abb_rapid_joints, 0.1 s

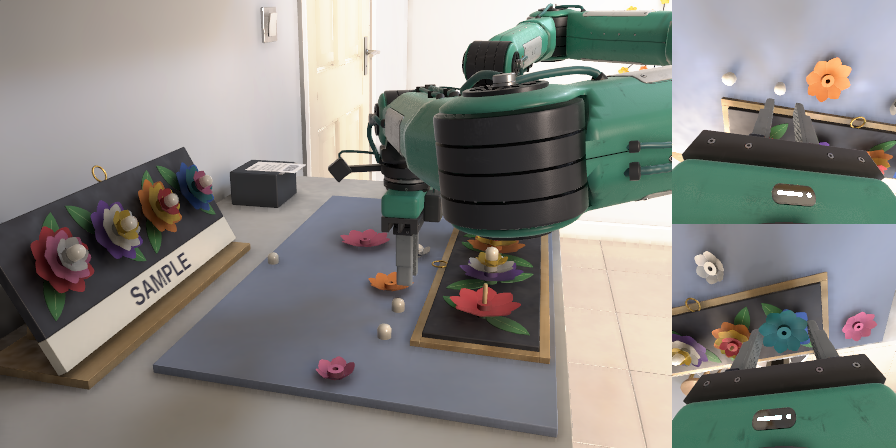R joints 90 46 -95 124 -93 86 -100, 464 -166 109, 0 0 -100, -4 -100 0, 63. L joints 84 37 -93 108 84 -86 71, 539 134 68, -1 1 -100, 0 -100 -1, 27. Torso joints 586. Base. Camera 390 943 418, 28 -90 -33, -96 -29 -2
T_ROB_R: MoveAbsJ [90.3,45.8,-94.8,123.7,-92.8,85.9,-99.8], vmax, fine, tool0;
T_ROB_R: g_MoveTo 62.6;
T_ROB_L: MoveAbsJ [84.1,37.0,-93.0,107.8,83.8,-85.8,71.0], vmax, fine, tool0;
T_ROB_L: g_MoveTo 27.1;
Set_torso [586.0];
Set_base [0.0,0.0,0.0];

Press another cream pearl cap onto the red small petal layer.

T_ROB_R: MoveAbsJ [89.7,47.6,-95.6,128.4,-94.0,85.5,-98.4], vmax, fine, tool0;
T_ROB_R: g_MoveTo 58.3;
T_ROB_L: MoveAbsJ [82.9,37.3,-93.5,106.0,82.4,-84.6,69.2], vmax, fine, tool0;
Set_base [0.0,-0.1,0.0];
